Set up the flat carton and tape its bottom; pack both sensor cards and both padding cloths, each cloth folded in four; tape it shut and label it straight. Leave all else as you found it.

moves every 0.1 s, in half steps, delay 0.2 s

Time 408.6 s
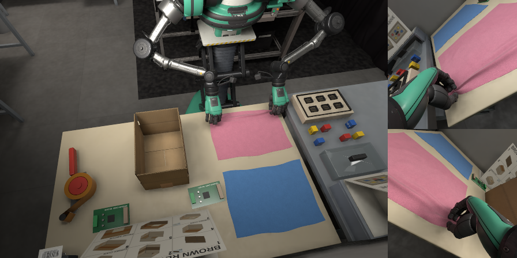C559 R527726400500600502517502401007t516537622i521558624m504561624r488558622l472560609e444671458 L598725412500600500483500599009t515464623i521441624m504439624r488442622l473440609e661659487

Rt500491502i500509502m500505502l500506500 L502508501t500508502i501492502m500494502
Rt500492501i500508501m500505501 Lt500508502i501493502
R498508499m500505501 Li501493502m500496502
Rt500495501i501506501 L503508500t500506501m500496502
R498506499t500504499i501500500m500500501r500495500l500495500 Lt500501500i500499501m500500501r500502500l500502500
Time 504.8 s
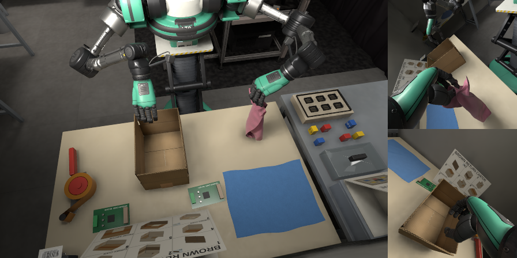C559 R464666366500600500516500401033t515522624i521571625m504571625r488571622l473574609e391657421 L559658379501600501599499517000t517452621i529444625m504445625r487449622l472447609e607637454

L464498490e490496484 B498519500
L465498491 B498518500
L467498490 B498518500
L465500491 B498518500
L465500491 B498518500
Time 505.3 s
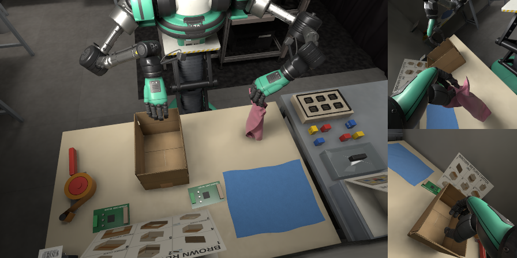C559 R473666368500600500516500401033t515522624i521571625m504571625r488571622l473574609e400656424 L560658378501600501599499517000t517452621i529444625m504445625r487449622l472447609e613637452

L467500490 B498517500
L467500490 B498517500
L467500490 B498517500
L468498491 B498517500
L468498491 B498516500
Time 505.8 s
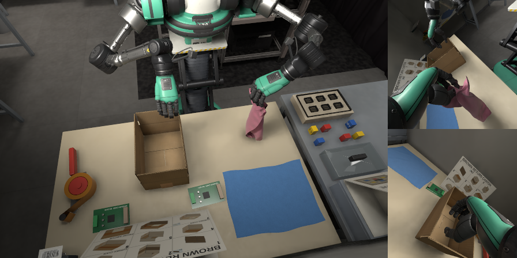C559 R482666371499600500516500401033t515522624i521571625m504571625r488571622l473574609e409656427 L560658378501600501599499517000t517452621i529444625m504445625r487449622l472447609e618637449

L470498492 B498516500
L470500492 B498516500
L471498491 B498515500
L471498491 B498515500
L473500492 B498514500
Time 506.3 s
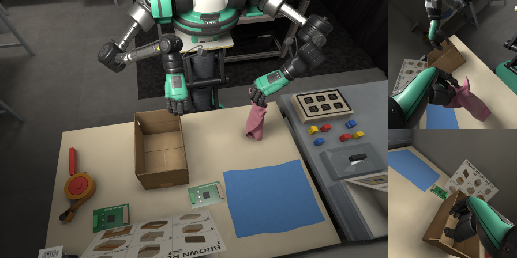C559 R490666373500600500516500401033t515522624i521571625m504571625r488571622l473574609e417656429 L560658379501600501599499517000t517452621i529444625m504445625r487449622l472447609e622638447

L474500493 B498514500
L474500493e489494488 B499513500
L474498493 B499513500
L478500492 B499512500
L477500493 B498512500
